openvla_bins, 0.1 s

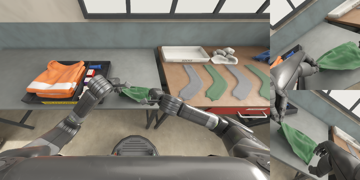R 100 61 576, -13 49 86, 0 -87 49, 44, tips 15 17 124, 21 76 125, 4 76 125, -13 77 121, -27 78 109. L -97 6 563, 11 55 83, 0 84 -55, 0, tips 16 -44 125, 23 -55 127, 4 -44 124, -13 -47 121, -28 -49 109. Base. Head 0 52. Camera 562, 0 -58 -82

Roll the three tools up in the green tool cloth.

128 128 128 128 128 128 110 128 130 128 128 126 128 128 126 128 128 127 128 128 126 128 128 128 128 128 128 128 0 128 128 128 128 128 128 128 128 128 128 128 128 128 128 128 128 128 128 128 128
